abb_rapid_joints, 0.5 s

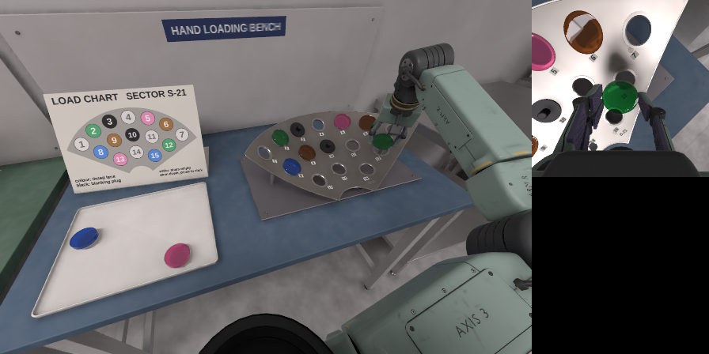R joints 73 102 -73 77 -95 90 -149, 786 -364 997, 35 -18 -92, -45 -89 0, 56. Torso joints 599. Base. Head 0 42. Camera 240 0 1335, 74 0 -67, 0 -100 0
MoveAbsJ [73.2,101.6,-72.7,76.8,-94.7,89.5,-148.6], vmax, fine, tool0;
g_MoveTo 56.1;
Set_torso [599.3];
Set_base [0.0,0.0,0.0];
Set_head [0.1,42.3];

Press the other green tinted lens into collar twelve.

MoveAbsJ [72.4,100.9,-73.8,74.7,-96.4,87.5,-149.6], vmax, fine, tool0;
g_MoveTo 47.1;
